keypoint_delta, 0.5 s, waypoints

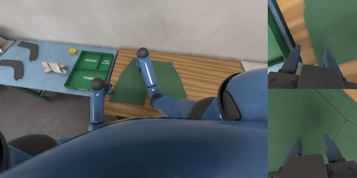R 74 664 517, 8 97 24, 82 -20 54, 54. L -184 680 311, 7 96 27, 75 12 -64, 55. Base. Camera 894, 0 90 43, 100 0 0

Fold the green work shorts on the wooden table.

R438514605494495526511510455 L506508485512493514491513458 B500500500
